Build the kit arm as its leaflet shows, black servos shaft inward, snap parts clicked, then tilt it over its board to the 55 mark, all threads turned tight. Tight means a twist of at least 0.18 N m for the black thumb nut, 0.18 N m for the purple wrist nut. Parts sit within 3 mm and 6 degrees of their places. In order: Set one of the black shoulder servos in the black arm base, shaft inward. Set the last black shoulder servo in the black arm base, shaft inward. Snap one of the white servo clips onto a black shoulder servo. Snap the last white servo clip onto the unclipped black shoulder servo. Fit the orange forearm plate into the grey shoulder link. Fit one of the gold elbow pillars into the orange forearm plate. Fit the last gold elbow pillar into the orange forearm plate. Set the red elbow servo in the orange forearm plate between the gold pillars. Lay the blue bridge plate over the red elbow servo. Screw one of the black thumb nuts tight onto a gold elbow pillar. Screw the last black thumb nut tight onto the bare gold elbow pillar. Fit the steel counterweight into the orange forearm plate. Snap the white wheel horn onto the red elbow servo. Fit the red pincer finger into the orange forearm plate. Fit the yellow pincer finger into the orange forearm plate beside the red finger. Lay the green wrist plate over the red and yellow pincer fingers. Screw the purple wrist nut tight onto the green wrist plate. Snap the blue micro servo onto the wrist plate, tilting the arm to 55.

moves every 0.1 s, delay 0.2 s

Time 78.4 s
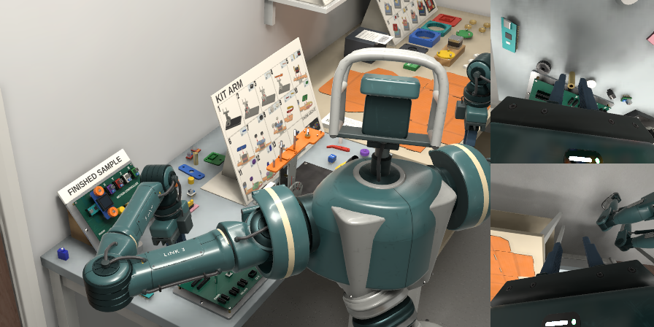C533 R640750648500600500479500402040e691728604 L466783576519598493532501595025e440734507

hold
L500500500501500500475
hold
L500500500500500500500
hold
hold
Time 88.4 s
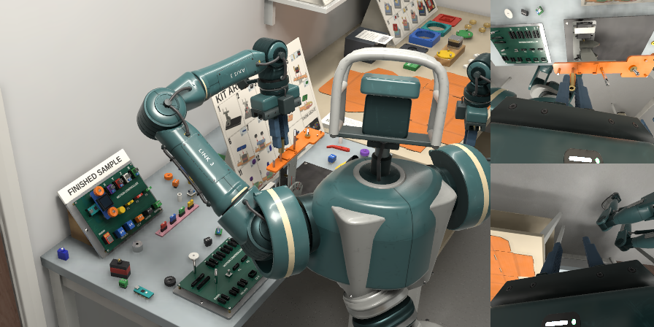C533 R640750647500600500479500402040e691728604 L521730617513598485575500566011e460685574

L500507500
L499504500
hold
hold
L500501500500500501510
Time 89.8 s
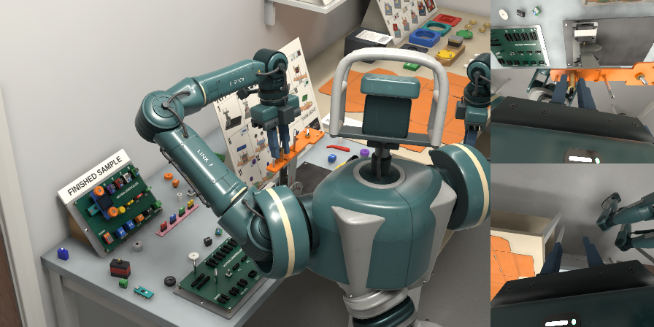C533 R640750648500600500479500402040e691728604 L521736617513598485575500566020e459687575

L490465500502504502500
L479466501505509504500
L463492503510515506500
L450521505514520508500
L445535506515523508500e467526471
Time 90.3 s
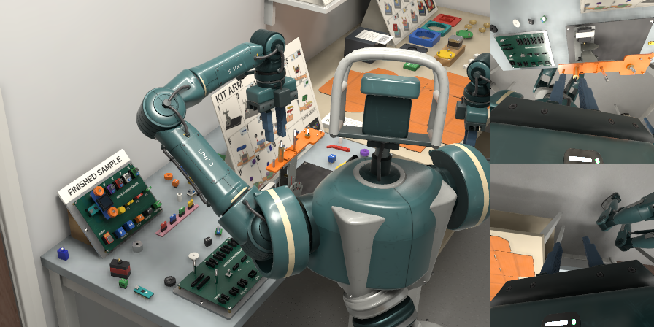C533 R640750648500600500479500402040e691728604 L514722618508599490581500559025e457685570

L446535507516523507500e467530466
L448533512516522506500e469534466
L451532520515520504500e475534471
L458529532511515502500e485527486
L463525543509511502500
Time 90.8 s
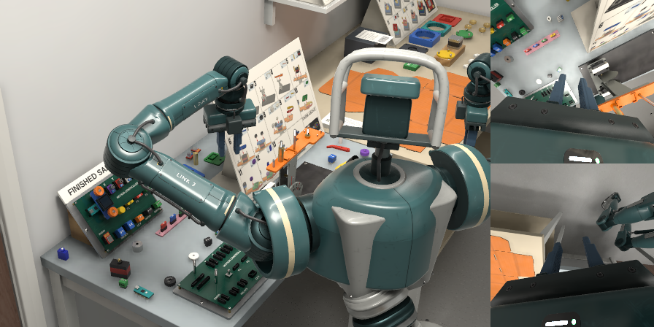C533 R640749647500600500479500402040e691728604 L485740622497598518598500521025e441702553

L466523550508510501500
L467523552507509500500
L470523552506508500500
L476523554506507500500e507510527
L490524556505505500500e513508537
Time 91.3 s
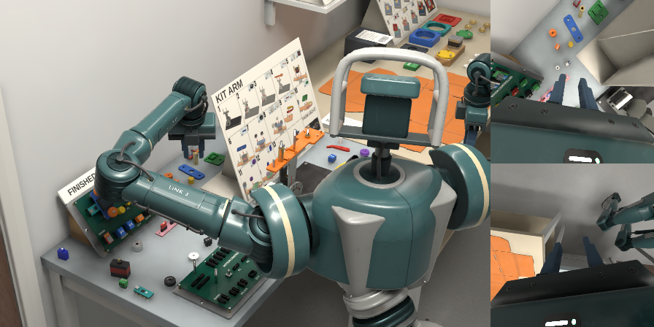C533 R640750647500600500479500402040e691728604 L465754646500595532600500501025e439711560

L505524558e520508545
L515523558
L518521554501500500500
L516516541
L512511529
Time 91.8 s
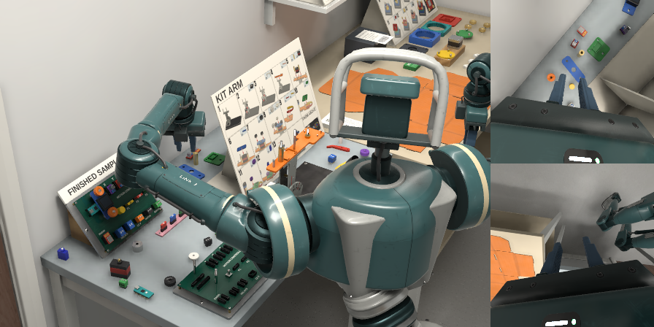C533 R640750648500600500479500402040e691728604 L463767675502593537600500494025e450716584

L507506515
L503503505
L501501501
hold
hold
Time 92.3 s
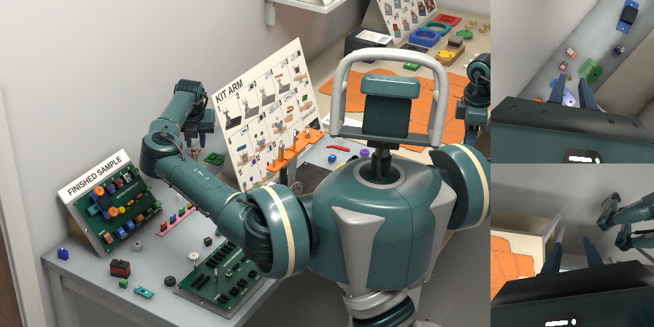C533 R640750647500600500479500402040e691728604 L467772685502593537600500494025e456719591

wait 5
L500500501
hold
hold
hold
L499508500
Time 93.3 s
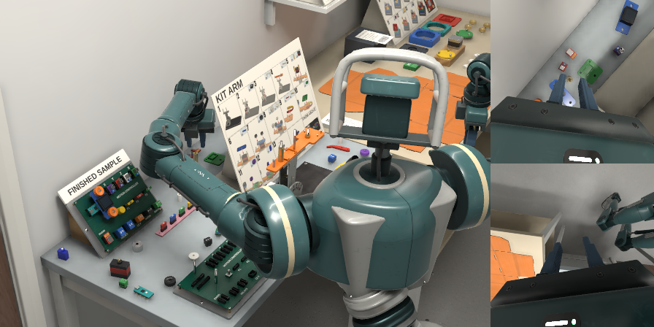C533 R640750648500600500479500402040e691728604 L467772686502593538600500494025e456719591

L497516500500500499500
L497522500
L498521500
L500516500
L500510500
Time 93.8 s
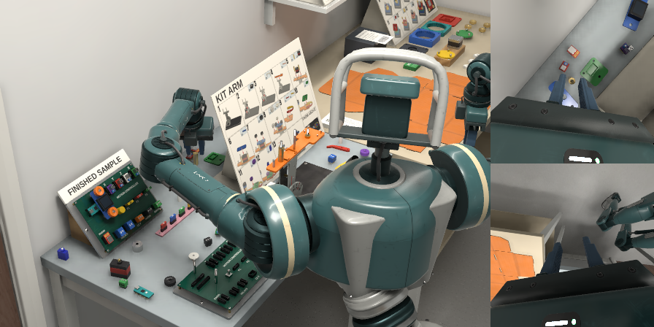C533 R640750648500600500479500402040e691728604 L466780686503593537600499494025e456723591

L500505500
L500502500
hold
hold
L500500500500500500475
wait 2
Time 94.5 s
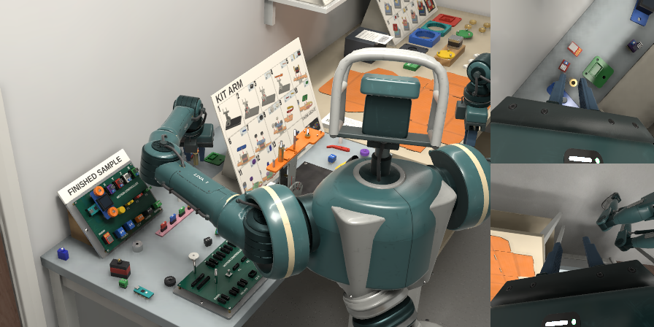C533 R640750648500600500479500402040e691728604 L466783686503593538600500494025e456724591

hold
hold
hold
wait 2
L500489499
L499476497
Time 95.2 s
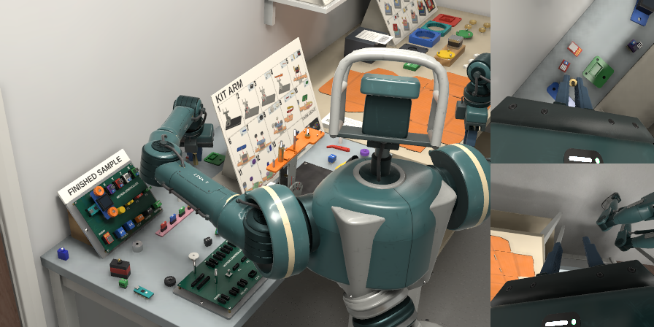C533 R640750648500600500479500402040e691728604 L466783686503593538600500494012e456724591

L497462488500502500500
L494455478500505500500
L491454467500508500500
L490458460499510500500e479479464
L489460456499511500500e480483462
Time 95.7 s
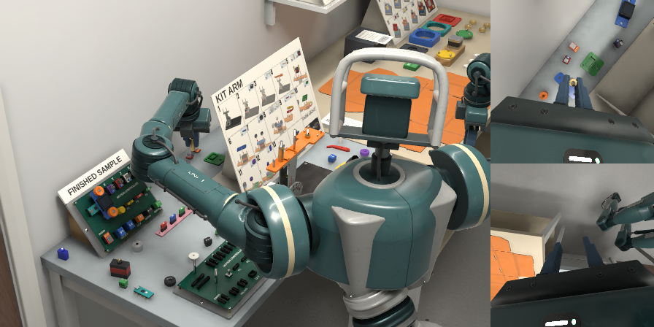C533 R640750648500600500479500402040e691728604 L464766679504592538599500489012e452718586

L490461455499511500500
L498463454499511500500
L509465452500511500500
L520471452500511500500
L528476453499511500500
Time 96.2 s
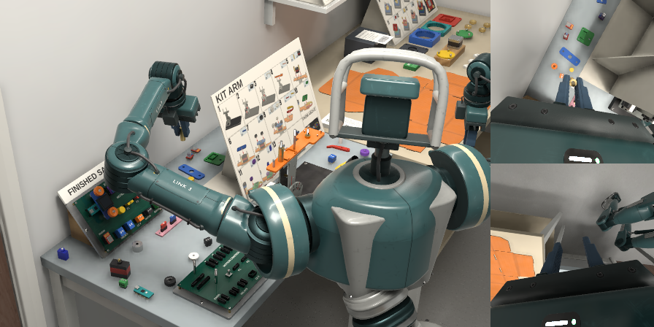C533 R640750648500600500479500402040e691728604 L463743652512592536595500468012e440709561

L533477453499511500500
L535477454499511500500e497493478
L537478457499511500500e500490483
L541478463499511500500
L548479480499511500500
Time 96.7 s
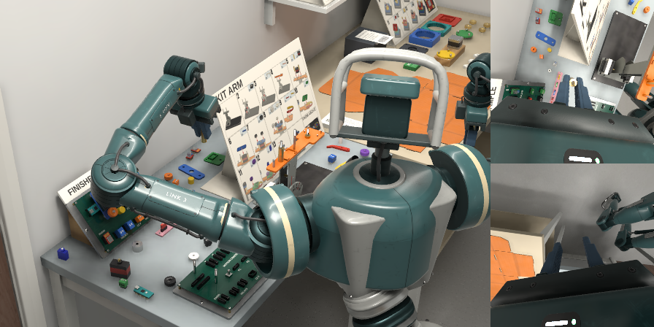C533 R640750647500600500479500402040e691728604 L480730628519592533586501450012e438706548

L555479496499511500500
L558481506499511499500
L557482510500511499500e523474535
L555482510500510499500
L552483509500509500500
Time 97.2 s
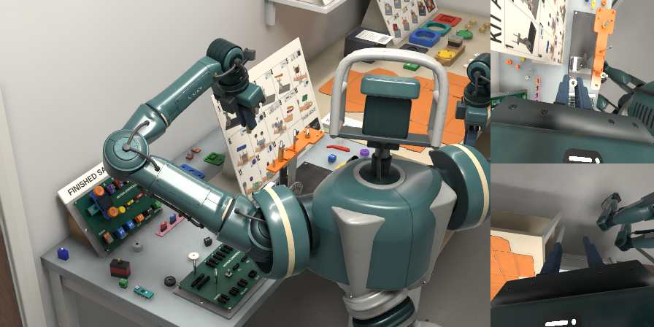C533 R640749648500600500479500402040e691728604 L508719626525593528575500433012e446695561

L540488507500507500500
L526492505500505499500
L512498503
L504503501
L500504500
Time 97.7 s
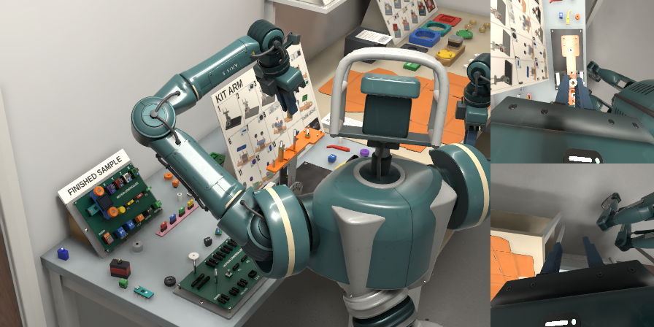C533 R640750648500600500479500402040e691728604 L527713629528593524567499426012e456688573

hold
hold
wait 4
L504507501
L508513502
L507515502
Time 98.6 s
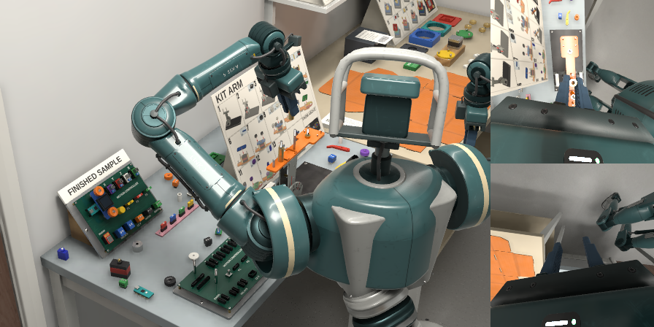C533 R640750648500600500479500402040e691728604 L527714630528593525567499426012e456689573

L503512501
L501509500
L500507500
L500506500
L500505500
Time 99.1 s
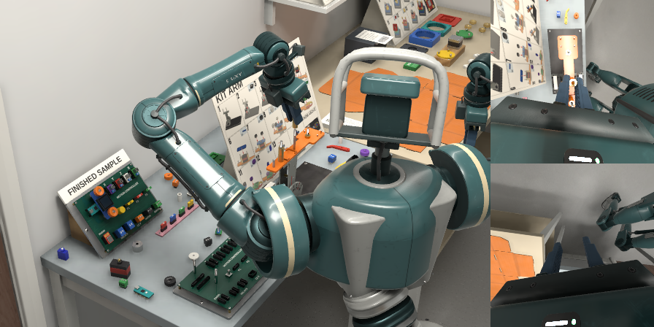C533 R640750648500600500479500402040e691728604 L529721630528593525567499426012e455691575

L500503500
hold
hold
L500508500e499500498
L500516500
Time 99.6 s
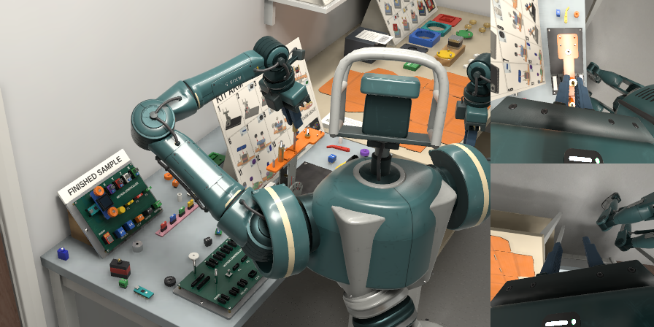C533 R640750648500600500479500402040e691728604 L530723630528593525567499426012e455691575

L500519501
L500520500
L500518500
L500515500
L500511500
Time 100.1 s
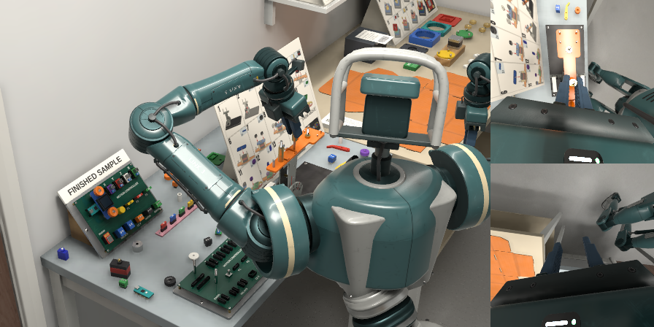C533 R640750648500600500479500402040e691728604 L530732630528593525567499426012e453694575

L500508500
hold
hold
L500502500500500500510
L500502500500500500508
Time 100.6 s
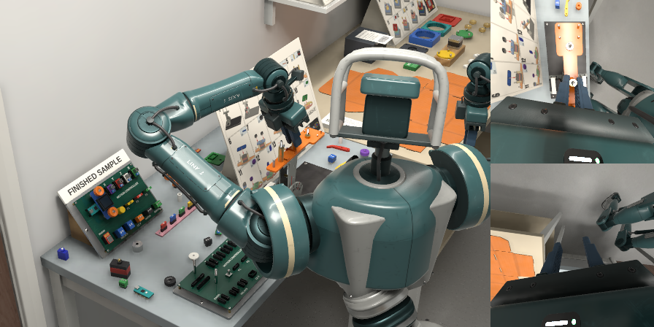C533 R640750647500600500479500402040e691728604 L530736630528593525567500426012e453696575

hold
hold
hold
hold
L499488499
L496476498500498501512
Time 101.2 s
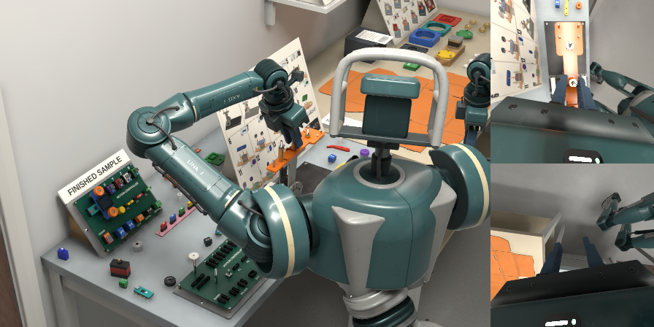C533 R640750648500600500479500402040e691728604 L530736630528593525567500426020e453696575

L484468491498492502500
L470466484497485503500
L457472478496478504500e490487465
L450480473494473504500e487492460
L445489470493470504500e485500460
